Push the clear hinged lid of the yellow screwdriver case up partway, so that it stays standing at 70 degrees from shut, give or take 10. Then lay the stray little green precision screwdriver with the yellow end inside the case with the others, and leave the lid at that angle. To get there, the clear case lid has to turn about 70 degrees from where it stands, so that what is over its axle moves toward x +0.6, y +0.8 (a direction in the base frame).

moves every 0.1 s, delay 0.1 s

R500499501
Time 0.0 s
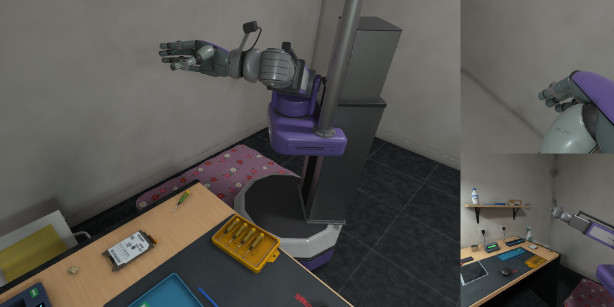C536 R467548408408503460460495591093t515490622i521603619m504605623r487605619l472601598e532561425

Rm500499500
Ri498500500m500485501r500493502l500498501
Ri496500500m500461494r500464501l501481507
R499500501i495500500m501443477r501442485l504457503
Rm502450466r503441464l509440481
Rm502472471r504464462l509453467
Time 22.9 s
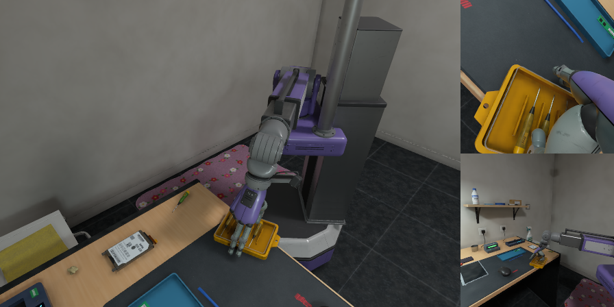C536 R519650376520595526442532425089t514537605i527640592m503643605r491531579l482532570e530596410

R498484502497499502500
R497485502492498506500m500494504
R497487503488497508500i500500501m500494503
R497489503487497509500m500496502
R497490504488497509500
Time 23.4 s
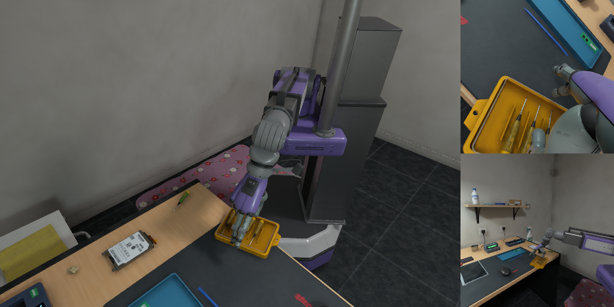C536 R517643376510599513443516419081t514537605i527640592m502625618r491531579l482532570e533592418

R498492503490498507500
R499495502494499504500i500500499
R499498501497499502500
hold
hold
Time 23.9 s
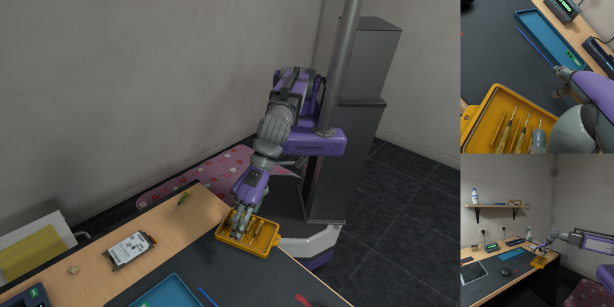C536 R517641376502600504444504417080t514537605i527641592m502624618r491531579l482532570e535592423

hold
Rt499485506i489462521m501447504
Rt500475511i489451526m504413471
Rt501474514i492458522m504428470
Rt502476511i498485509
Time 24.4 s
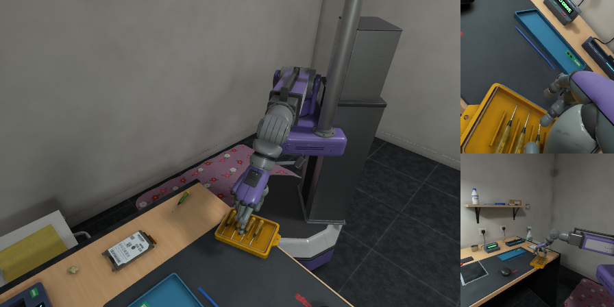C536 R517641376502600504444504417041t514515616i516597619m505544601r491531579l482532570e535593424

Rt501484505m501494491
Rt501487501i500507498m500496493
Rt500489500i500509497m500497494
hold
Rt500495500m500500498
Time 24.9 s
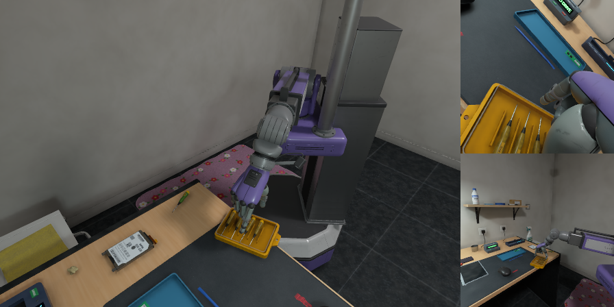C536 R517641376502600504444504417060t515493622i515601619m506536588r491531579l482532570e535593424

hold
R500499503t500505500i500496501
R500499505t500509500i500493502
R500499507t500511500i500491502
R500499508t500510498i500492502
R501499508t500511491i500493499
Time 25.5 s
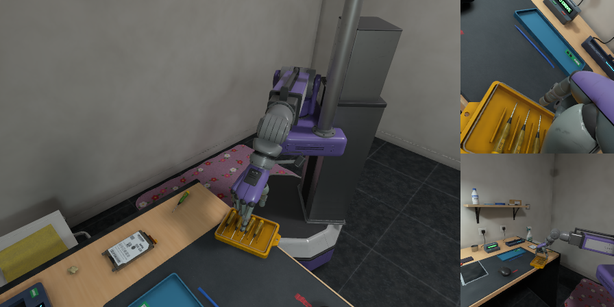C536 R517641377502600504444504417052t515499622i515596620m506536587r491531579l482532570e535593425

R501498508t500511487i500491493
R501498508t500509488i500490487
R500499508t501509492i501490486
R500499508t501509495i501490491
R501499508t501505498i502491496
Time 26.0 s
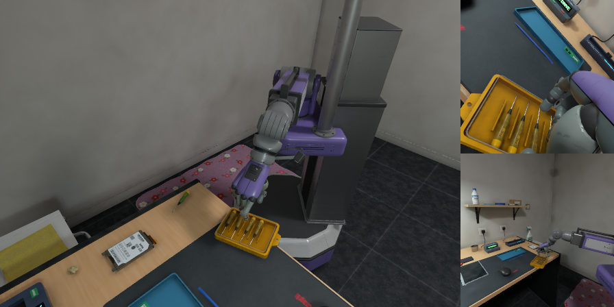C536 R517640381502600504444504417028t516516607i516581609m506536587r491531579l482532570e536592429

R501499508t501504498i501497499
R501499508t500503499i500497500
R500499506t500502500i500497499r500500499
Rt500506499i501491497m500499497r500499497l501500498
Rt500500499i500499500m500500501r500500499l501500500
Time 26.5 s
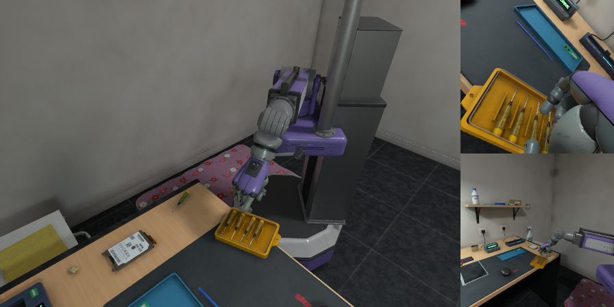C536 R518640384502600504444504417016t517523605i517573606m506536587r491531579l482532570e537592432

R500499501m500500501l500500501
Rt500498500
hold
hold
Ri503495502m500498503
Rm499506510
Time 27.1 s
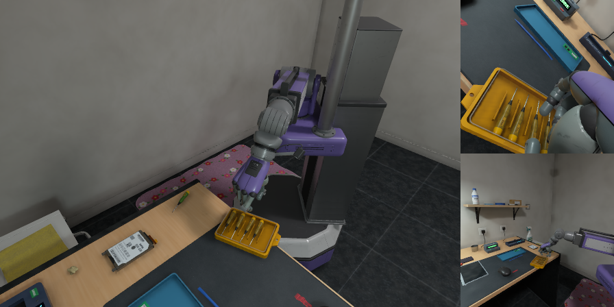C536 R518640385502600504444504417015t517524604i517571606m506536587r491531578l481532570e537592432

Ri503495502m499507510
Ri502507503m499508510
Ri502512503m500509509
Ri502513503m500510509
Ri501513502m500510508
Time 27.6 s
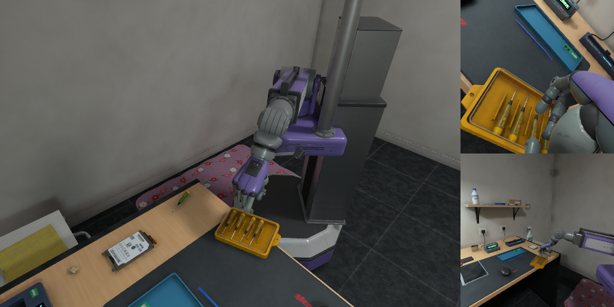C536 R518640385502600504444504417022t517524604i522576610m505547602r491531578l481532570e537592432

Ri501513501m500511508
Ri501513500m500512507
Ri501513499m500512506
Ri501513498m500513505
Ri501513497m500513505
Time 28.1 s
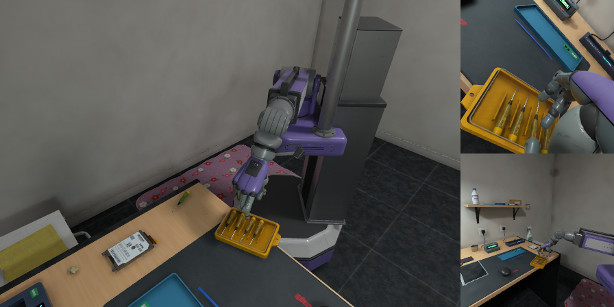C536 R518640385502600504444504417042t517524604i523596611m505565614r491531578l481532570e537592432

Ri501513496m500514504
R500501502i501513496m500514503
R500504503500501500500i501511496m500515502
R500507504i500508497m499515501
R500508504500501500500i500506498m499515500
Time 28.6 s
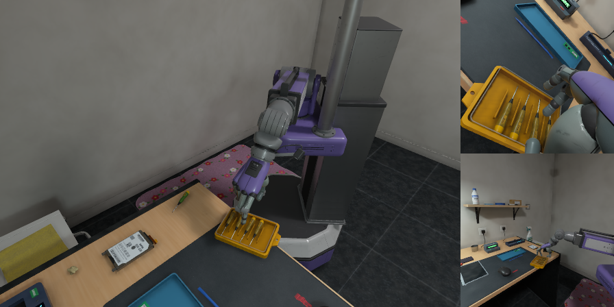C536 R518642385502600504444504417065t517524604i525617605m505590620r491531578l481532570e537594433

R500508504i500505498m500515499
R501508503500501500500i501505499m500515498
R501508502i501504499m500515497
R500507502i500504499m500515496
R500507502i500505498m500515495
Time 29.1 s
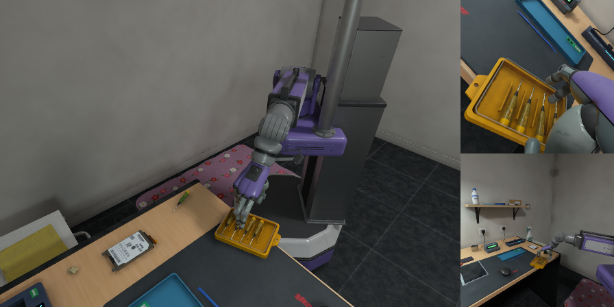C536 R518646386502600504443504418079t517524604i526624603m505612618r491531578l481532570e537596433

R500507501i500505498m500514493
R500508501i500505497m500513493
R499508501i500505497m500510495
R499507501i501505497m500506497
R500507500i501504497m500505498
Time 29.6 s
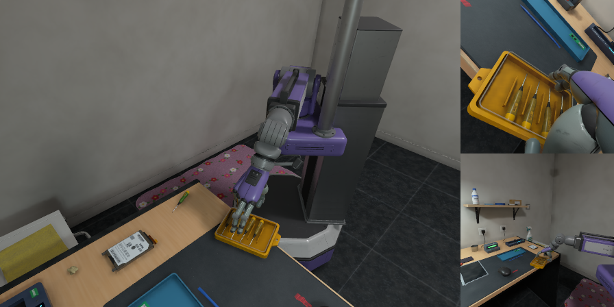C536 R518650387502600504443505418093t517524604i526633599m504633609r491531578l481532570e537600434

R500507500i501505496m500505498
R500508501i500505495m500504498
R499508499i500504496m500505497
R497507496m501504497
R495505492m501503499
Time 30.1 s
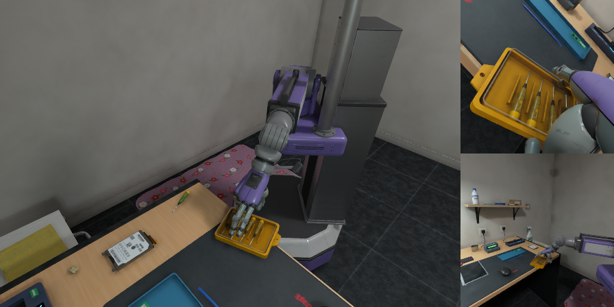C536 R518653386501600502443502418093t517524604i527640592m504643603r491531578l481532570e538603434

R495503490
R496502488502501498500i500500499m502498504
R497502486m502497504
R497500485i501500500m501500501
R497500484500501499500i500500501m499504495
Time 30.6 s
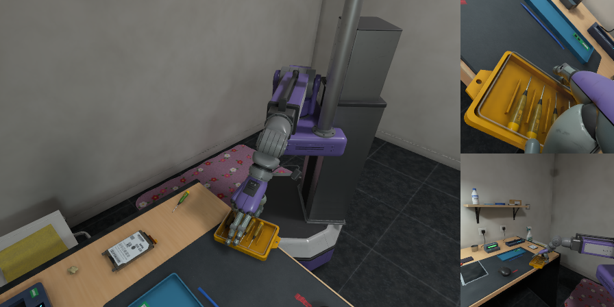C536 R516654380502600504442504419093t517524604i527640592m505645602r491531578l481532570e536603427

R497500483m498508490
R497499483500501500500m498508490
R497499485500501500500m500502498
R498499486i500501499m501498503
R498500489500501500500
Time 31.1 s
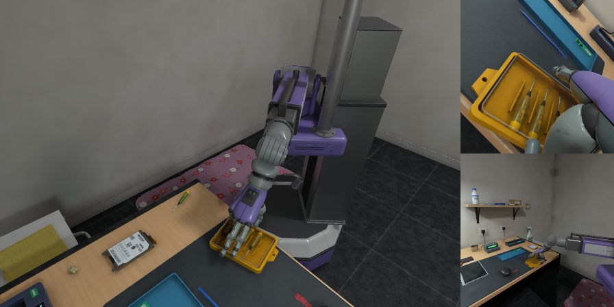C536 R515654371503600504441505420093t517524604i527640592m504652595r491531578l481532570e535603419

hold
hold
hold
R498498505499498500500
R496497510499495500500
R490497513500494500500
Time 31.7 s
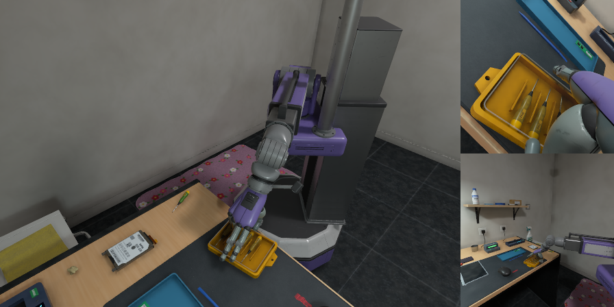C536 R515653371503600503441504419093t517524604i527641592m505650596r491531578l481532570e534603419

R485498513500494500500
R481499513500494500500
R482500513500495500500
R485501510500496500500
R489501505500497500500
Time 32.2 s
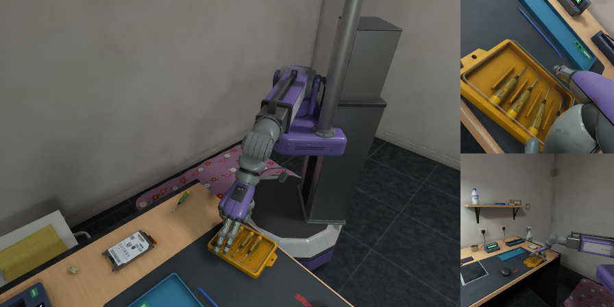C536 R507653377502600504450504414093t517524604i527641592m505650596r491531578l481532570e526603425

R491501500
R494500497
hold
R499499499
hold
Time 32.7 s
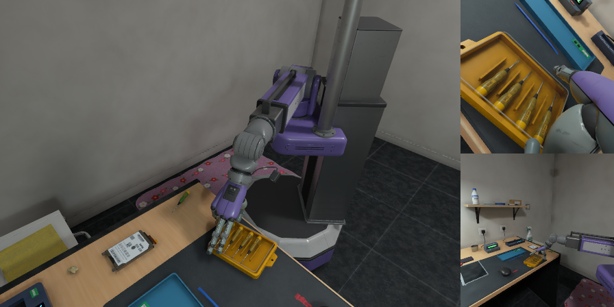C536 R504654377502600504452505413093t517524604i527641592m505650596r491531578l481532570e523603424

hold
hold
hold
hold
R500499500
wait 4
R500501501
R500502501
hold
hold
hold
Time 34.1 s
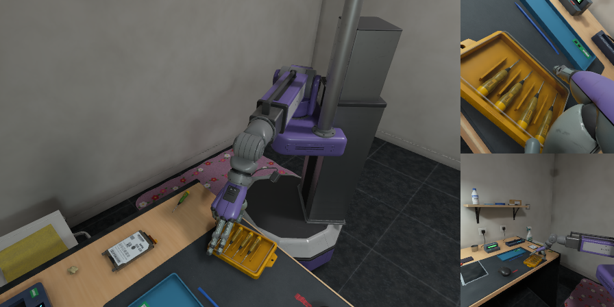C536 R504654376502600504451504413093t517524604i527641592m505650596r491531578l481532570e523604424

Rm499492508
Rm499488512
Rm499488512
Rm500487511
Rm500487511
hold
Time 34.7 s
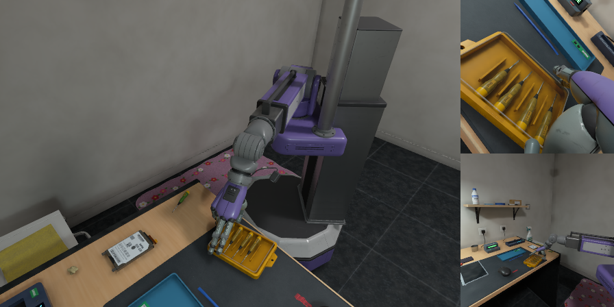C536 R504654376502600503452504413093t517523605i527641592m504643605r491531578l481532570e523604424

Rm500489509
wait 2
R501502502503500498500
R501503502505500496500
R500504502506500495500
R500505502506500496500
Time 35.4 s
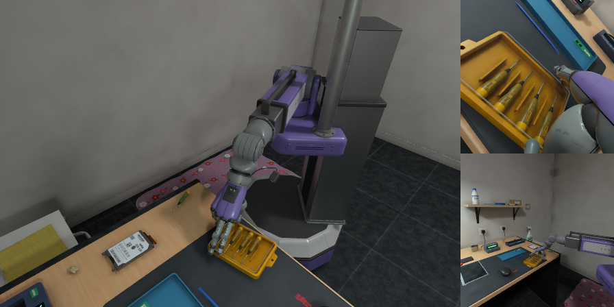C536 R504654376504600506452508413093t517523605i527641592m503644603r491531578l481532570e522603423

R500505502505500497500
hold
hold
Rt500507502r500498503
Rt501515500r499502508
Rr498506510
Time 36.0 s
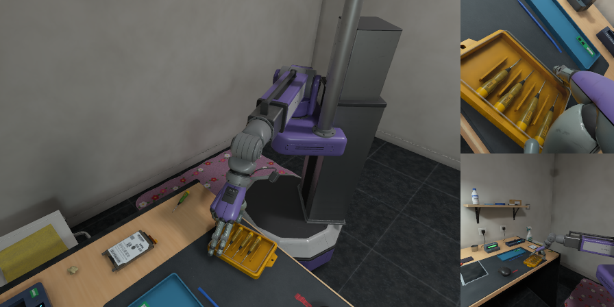C536 R504654376505600508452509413093t517524606i527641592m503645603r491530580l481532571e522603422

Rt502513498m500486512r499506510
Rm500484513r499507510
Rm500486513r499508509
Ri500502497r499509509
Ri500504495r500509508
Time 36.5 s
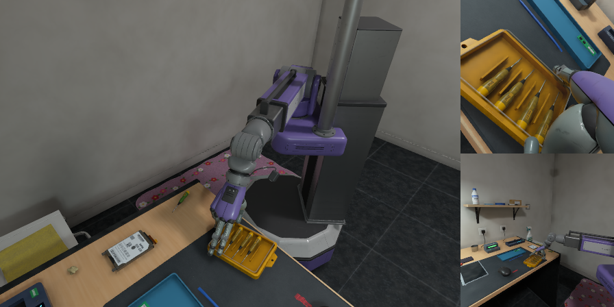C536 R504654377505599509452510413093t517526607i527642591m503647601r489543598l482532571e521602421

Ri500502497r500506506
hold
R500507500503501498500i500496505r500504505
R500507500r499506505
Rr498507506
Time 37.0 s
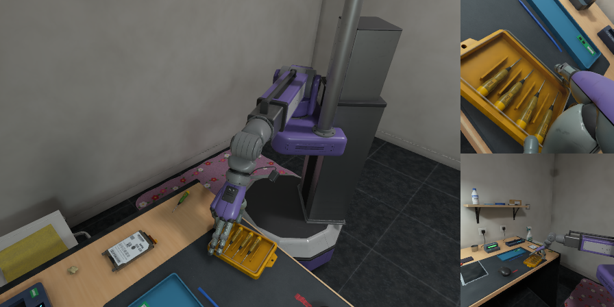C536 R504653377506599509452511413093t518527608i527642590m504646601r489547603l482532571e521602421

Rr498509506
Rr498508506
Ri500499501r500506504
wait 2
R499509499
hold
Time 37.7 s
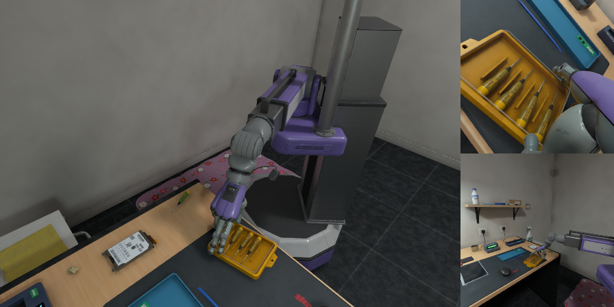C536 R504653377506599509452511413093t518531609i527640592m504647601r488554608l482532571e522602421

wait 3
R499508498504501497500
R498507498506501496500
R498506498507501495500
R499505499508501494500
R499504499509501494500
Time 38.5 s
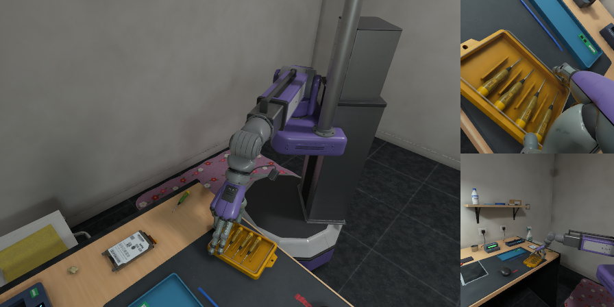C536 R504652377508599513452515413093t519531610i527640592m505647601r488556609l482532571e520600419

R499503500509500494500i500500501r501498502
R500503501509500494500i500498503r501494501
R500503502509501494500i500497504
R500503502509501494500i500496505r501496501
R500503502509501494500i500495506r501500502
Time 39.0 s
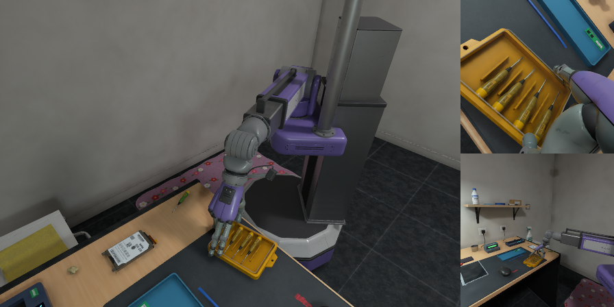C536 R504651377513597520453523415093t519531611i527641591m505647600r489553611l482532571e518598416

R501503503509500493500r500505504
R501503503509500493500
R501503503509501494500
R501504503509501494500
R501505503
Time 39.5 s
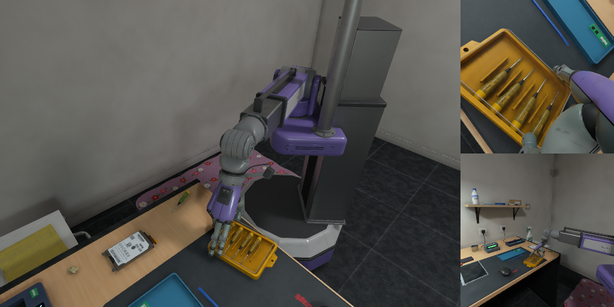C536 R504649377517595525454530416093t520531611i527641591m505648600r489554614l482532571e516596412

hold
hold
R501505503508500495500
R501503503510500494500
R501502502512500492500
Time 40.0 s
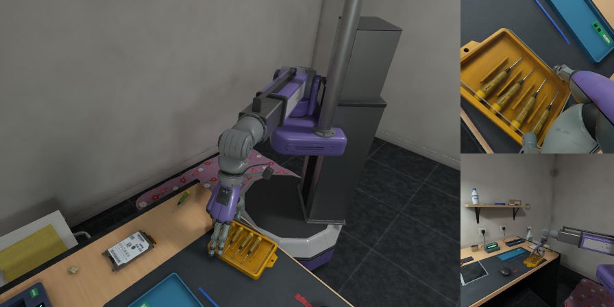C536 R504648377519594529455534417093t520531611i527641591m505648600r489555615l482532571e515595411

R501501502512501491500
R501501502512501491500
R501502503511500493500
R501504503509500494500
hold
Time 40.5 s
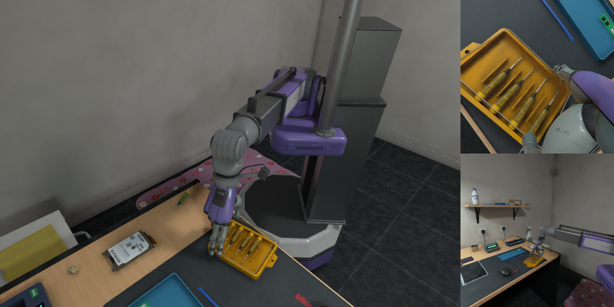C536 R504646376525589538458545421093t520531611i527641591m505648599r489555615l482532571e511592404

hold
hold
Ri500499500r501487493
Ri500501499
Ri500499500
Ri499497504
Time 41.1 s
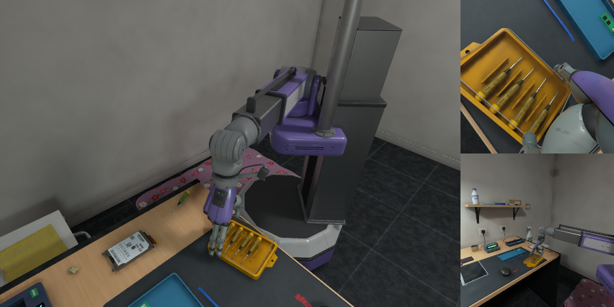C536 R504646376525589538458545421093t520532611i527642589m505649599r490543608l482532571e510592404

Ri499495506r500497497
Ri500494508
Ri500492509
hold
hold
R501504503509500494500i501498502
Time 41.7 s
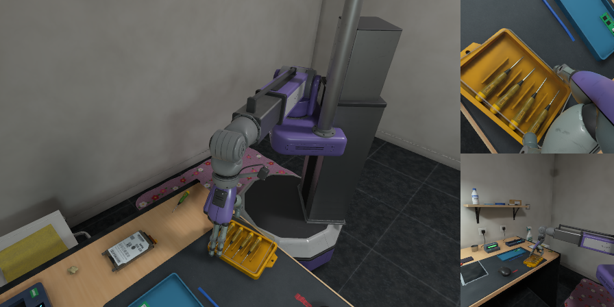C536 R504646376525589538458545421093t519531611i526641591m504648599r490540606l482532571e510592404

R500501501512500492500i501497504
R498497498517500489500i501496505
R497495497520500487500i501494507
R496494496520500486500i501493508
R496495497518501488500i501492508
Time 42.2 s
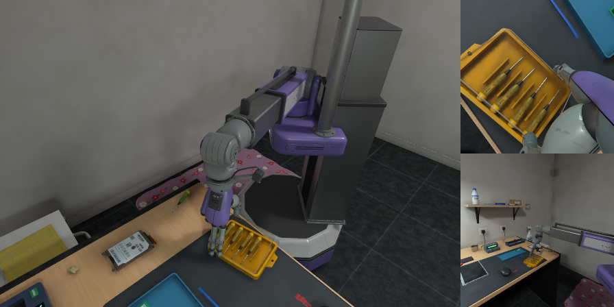C536 R503642375532581549462559428093t519531611i527641591m504648599r490540606l482532571e505589395

R496494496513501491500
R495491495509500494500
R494489493
R492486491i499501499
R491487489i498503497m500490509
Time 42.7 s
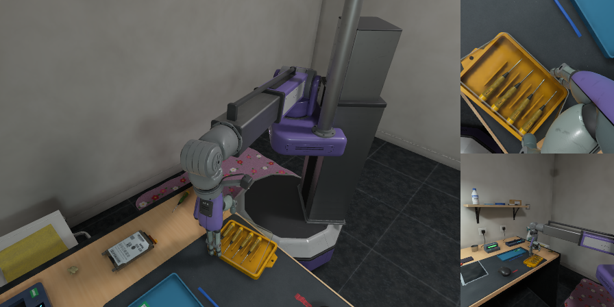C536 R501636371540569560469572438093t519531611i528634598m503643605r490540606l482532571e497585383

R490488488i499504496m501493506
R489490486i500502498m500494505
R489490486m500493505
R490491486r501499499
R491493488r501498498
